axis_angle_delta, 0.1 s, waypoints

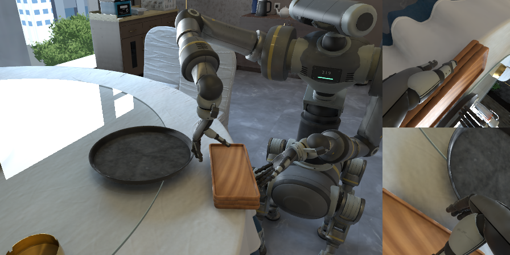R 618 -244 69, -20 53 -83, 31 -77 -56, 81, tips 13 -11 103, 18 88 105, 4 90 105, -10 90 102, -24 88 86. L 534 -110 37, 56 -73 39, -39 18 90, 41, tips 58 -73 73, 29 -122 79, 5 -132 81, -19 -125 78, -41 -104 69. Camera 1337 66 553, -78 -42 -46, -48 88 1

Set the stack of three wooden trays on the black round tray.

right position: -0.6 1.9 -0.3; rotation: 0.76 0.20 0.61 7.3; thumb: 0.0 0.0 0.0; index: 0.0 0.1 0.0; middle: 0.0 -0.1 0.0; ring: 0.0 0.0 0.0
left position: 1.3 -1.1 -0.1; rotation: 0.00 0.00 -1.00 2.0; gripper: 4.2; thumb: -0.1 0.0 0.0; index: 0.0 -0.1 -0.1; middle: 0.0 0.0 0.0; ring: 0.0 0.0 0.0; little: 0.0 0.0 0.0
